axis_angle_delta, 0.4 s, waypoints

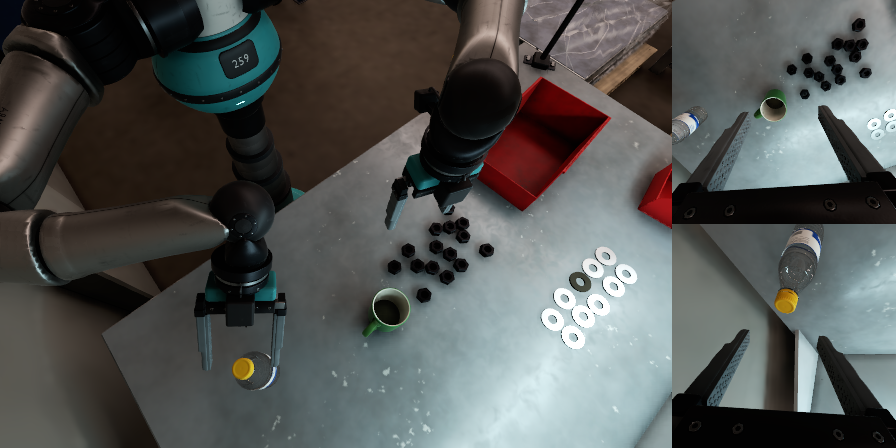R 450 -268 277, 39 -48 -78, 58 79 -19, 80. L 459 59 331, 0 0 -100, 36 93 0, 80. Camera 553 -192 786, -32 28 -90, 64 77 2

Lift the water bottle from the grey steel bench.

right position: -1.2 2.7 -7.6; rotation: -0.44 -0.63 -0.64 26.0
left position: 0.0 0.0 0.0; rotation: 0.00 0.00 -1.00 10.0
